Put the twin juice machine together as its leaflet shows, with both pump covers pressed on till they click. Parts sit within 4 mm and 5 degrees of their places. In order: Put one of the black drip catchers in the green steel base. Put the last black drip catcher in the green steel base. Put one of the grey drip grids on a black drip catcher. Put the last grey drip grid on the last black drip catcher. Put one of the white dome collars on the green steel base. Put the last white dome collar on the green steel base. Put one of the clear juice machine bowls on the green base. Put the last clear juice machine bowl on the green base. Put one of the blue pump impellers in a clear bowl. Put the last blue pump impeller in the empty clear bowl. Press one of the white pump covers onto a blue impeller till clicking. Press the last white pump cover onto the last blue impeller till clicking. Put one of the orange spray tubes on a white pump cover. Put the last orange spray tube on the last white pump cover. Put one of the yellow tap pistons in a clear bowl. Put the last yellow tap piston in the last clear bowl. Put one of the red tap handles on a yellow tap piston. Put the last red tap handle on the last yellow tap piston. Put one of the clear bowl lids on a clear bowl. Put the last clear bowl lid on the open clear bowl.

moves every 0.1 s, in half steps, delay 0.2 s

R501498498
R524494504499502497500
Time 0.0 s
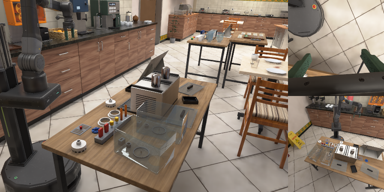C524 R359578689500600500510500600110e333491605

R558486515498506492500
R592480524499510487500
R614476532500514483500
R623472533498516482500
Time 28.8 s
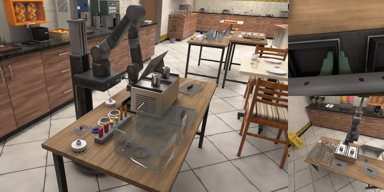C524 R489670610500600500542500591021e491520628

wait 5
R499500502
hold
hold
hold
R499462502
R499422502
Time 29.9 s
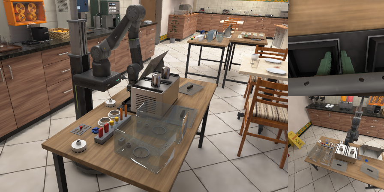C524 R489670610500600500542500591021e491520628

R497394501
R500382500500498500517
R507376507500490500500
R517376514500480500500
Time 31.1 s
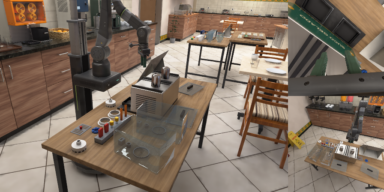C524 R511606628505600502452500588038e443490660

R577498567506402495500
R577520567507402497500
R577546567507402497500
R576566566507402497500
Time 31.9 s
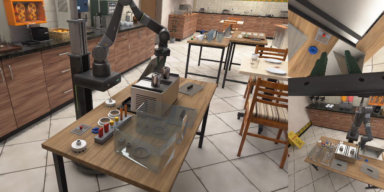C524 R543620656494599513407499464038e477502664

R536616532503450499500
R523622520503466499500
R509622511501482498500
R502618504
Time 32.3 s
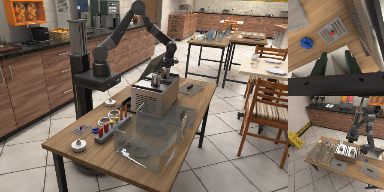C524 R552644663488598513427500431038e498518669

R498594499
R498568499
R498534499
R498510499500500500500
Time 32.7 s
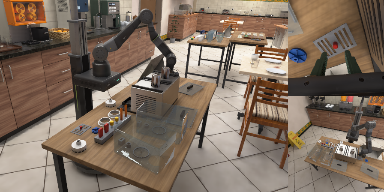C524 R552664664488598512429500429038e507528670

hold
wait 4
R497498498
hold
hold
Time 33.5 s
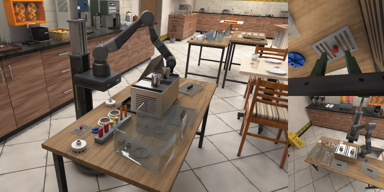C524 R552667664487598512429500429038e510531670

hold
R500514500
R502530501
R500534500
R498526499
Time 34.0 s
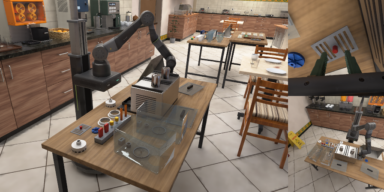C524 R552669664488598512429500429038e511534670

R497514501
R497504501
hold
R498498499500500500462
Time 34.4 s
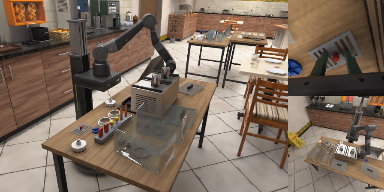C524 R553674664487598512429500429038e513537670

R498498499
hold
hold
hold
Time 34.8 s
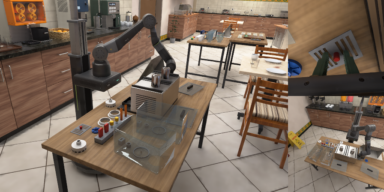C524 R553674664487598512429500429013e513537670

hold
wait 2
R498460499
R498420499
R498392499
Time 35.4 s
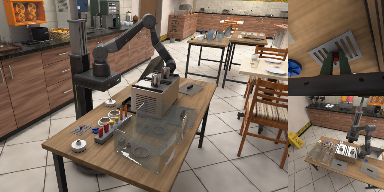C524 R553673664487598512429500429013e513537670

R498382499
R498376499
R497376501
R498376499
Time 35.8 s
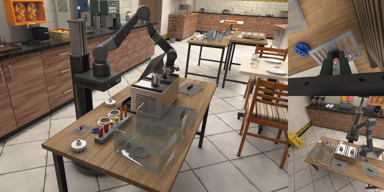C524 R553646664488599512429500429013e499519669

R498374499
R498376499
R498378499
R497382501
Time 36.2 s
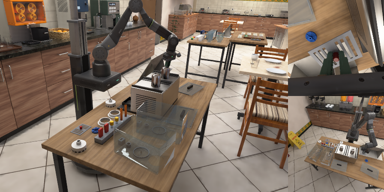C524 R553619664488599512429500429013e485508668

R497388501
R497412501
R498440499
R498468499
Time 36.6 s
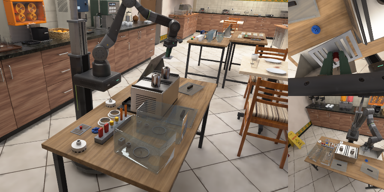C524 R553596664488599512429500429013e475502668

hold
hold
hold
hold
hold
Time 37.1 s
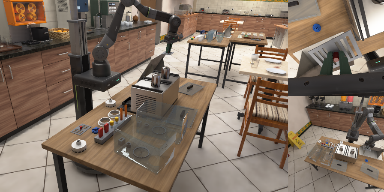C524 R553592664487598512429500429013e474501668

B499493500
B497482500
B495469501
B494457501
B493448501
B492442501
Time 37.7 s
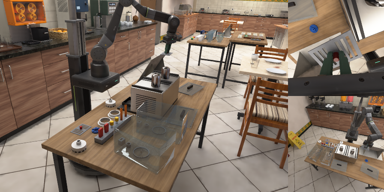C524 R547592656487598512429500429013e467501657

B491438501
B491437501
B491440501
B492445501
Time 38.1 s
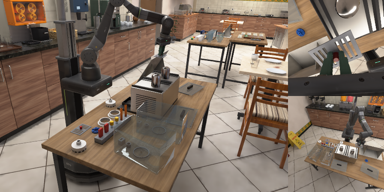C524 R533592635487598512430500429013e452501636

B493452501
B494461500
B496473500
B498487500
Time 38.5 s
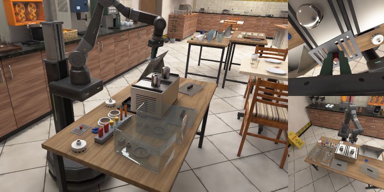C524 R520592616487598512430500429013e441501618

hold
hold
hold
hold
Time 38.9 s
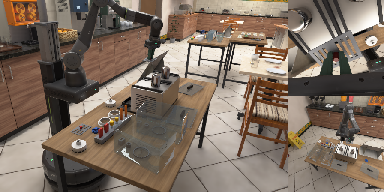C524 R517592612487598512430500429013e439501615

R494500501500504500500
R480518515500528500500
R464536531500558500500
R453550543501580498500
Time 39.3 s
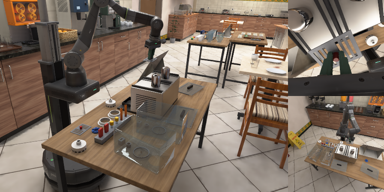C524 R517593613488598513427500431013e438500616

R447558549501592498500
R443562551500598500500
R443564551500600500500
R448564547500600500500
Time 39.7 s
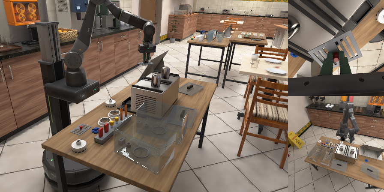C524 R507605622498598517401500486013e429497618

R457562541500600500500
R469562535500602500500
R482564529501600498500
R494564523501598498500
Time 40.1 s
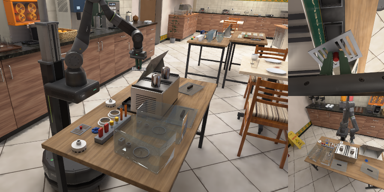C524 R497619632510599514418500558013e426496623

R506560516502598501500
R516560509502596501500
R521562505501596498500
R524562504501598498500
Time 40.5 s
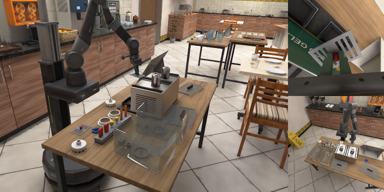C524 R497633637517599504478500598013e435501631

R525562505501600498500
R525566503500594500500
R521568502500584500500
R513558502501556498500
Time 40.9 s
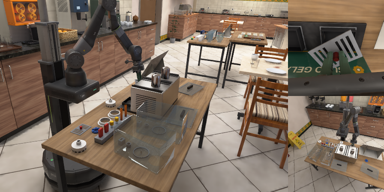C524 R502647638515598492549500587013e449512640

R504546501501526498500
R498526499
R498508499500502500500
hold
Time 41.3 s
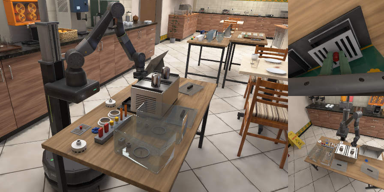C524 R505659638511599487576500565013e457520644

R497498501
hold
R498502499
R498506499
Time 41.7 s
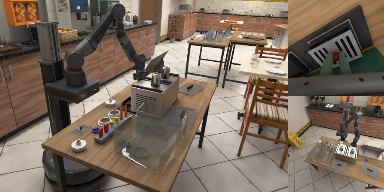C524 R505660638511599487576500565013e457520644

R498510499
R498510499
R497510498
R497510498
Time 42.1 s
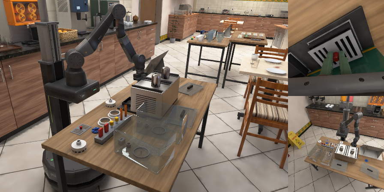C524 R505661638511599487576500565013e458521644

R498510499
R500510500
R498510499
R498512499
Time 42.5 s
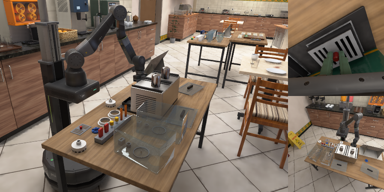C524 R505664638511599487576500565013e460523645

R498498499500500500500
R498492499498500499500
R498492499
hold
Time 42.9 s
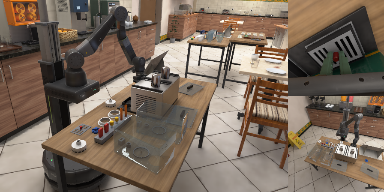C524 R505664638511599487576500565013e460523645

hold
hold
R498482499
R498468499
R497474501
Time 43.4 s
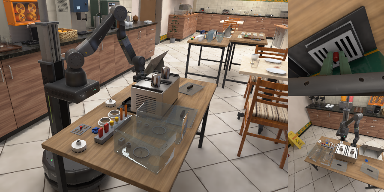C524 R505664638511598487576500565013e459522645

hold
hold
hold
hold
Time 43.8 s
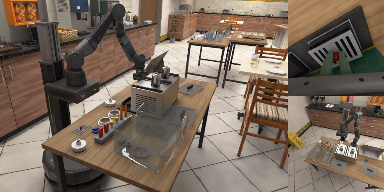C524 R505660638511598487576500565013e457520644

R498504496499500497500
R499508497
R498510499497502498500
R498508499
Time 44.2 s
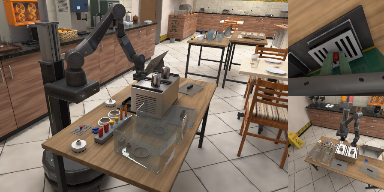C524 R505661638512598487576499565013e458521644

R498510499499500497500
R498510499
R498510499
R498510499
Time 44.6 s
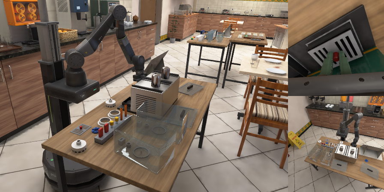C524 R505663638513598485576499565013e459522645

R498510499
R498510499
R498508499
hold
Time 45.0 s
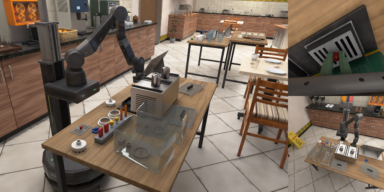C524 R505666638514598485576499565013e461524646

hold
R498498499
hold
hold
hold
R498500499500500500513
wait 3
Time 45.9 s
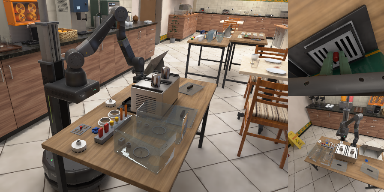C524 R505666638513598485576499565013e461524646

hold
hold
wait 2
R495466497500500500512
R489436488500498500500
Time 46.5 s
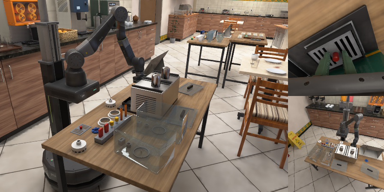C524 R505666638513598485576499565026e461524646

R468434459500496500500
R444454426502492501500
R431470407503490502500
R428480400503490502500
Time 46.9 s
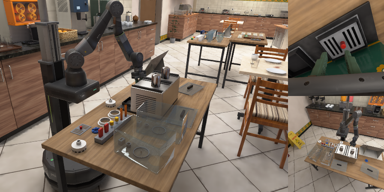C524 R499654629513598486574499567038e452513638

R428484400501490503500
R427484402501490503500
R427484402502490501500
R427486402502490501500
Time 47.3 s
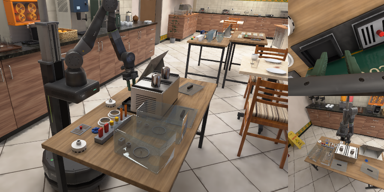C524 R483650608512599489569499573038e447506623

R427488402501490503500
R427492402501490503500
R428498400501490503500
R428504400499490504500
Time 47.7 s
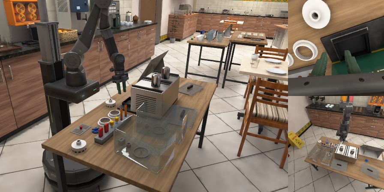C524 R467648586512599492563499578038e441502608

R428510400499490504500
R428516400501492503500
R431524399501492503500
R431530399501490506500
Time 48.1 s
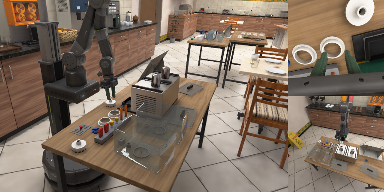C524 R452651565511599494557499582038e438503590

R430532401501490506500
R428534403501490503500
R428534403501490503500
R428534403499490504500
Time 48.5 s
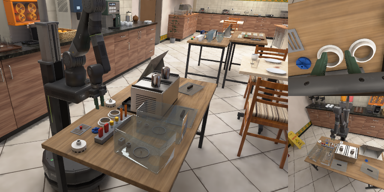C524 R437657544509599496550499587038e433509568

R431534407499492504500
R436532413501492503500
R448524428501492503500
R463518448
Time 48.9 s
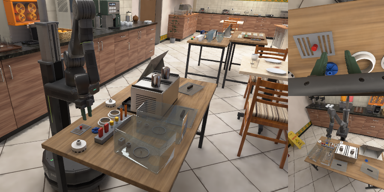C524 R422665524508600497544499590038e423516548

R481510475499498502500
hold
R500498500
hold
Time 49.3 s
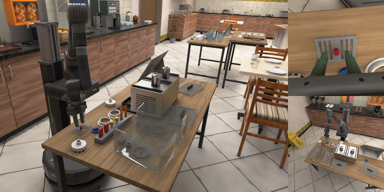C524 R417667517507600498542499591038e420519543

R500502500
R501516503
R501528503499502502500
R502530501
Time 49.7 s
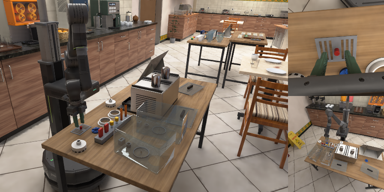C524 R417668516507600497542499591038e420519543

R502526501500502500500
R501514503
hold
hold
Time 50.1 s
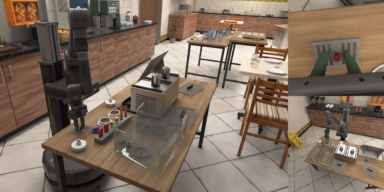C524 R417674516506600497543500590038e422525538

R499500502500500500463
hold
hold
hold
hold
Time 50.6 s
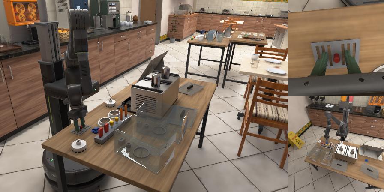C524 R417674516506600497543500590030e422525538

hold
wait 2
R506468509
R517440521
R538436548
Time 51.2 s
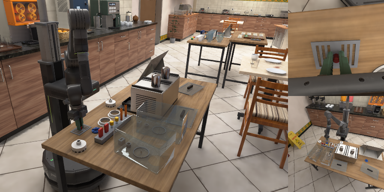C524 R417674517506600498543499590012e422523540

R558450571500498500500
R572456583
R574460587
R573462588501498498500
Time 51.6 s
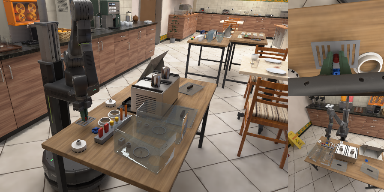C524 R427661528506600497543500591012e428512557

R574464590
R576470591501498498500
R577478594
R577490594501498498500
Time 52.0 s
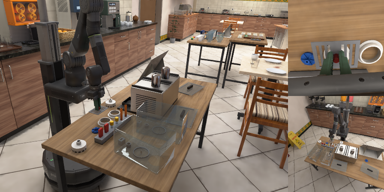C524 R443653547506600497542500591012e435505577

R577500594
R578510592
R578518592501498498500
R578524592
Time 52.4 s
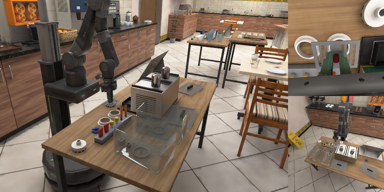C524 R459652567506600497541500591012e443505594

R577526589501498498500
R572524583
R561522573
R547516556
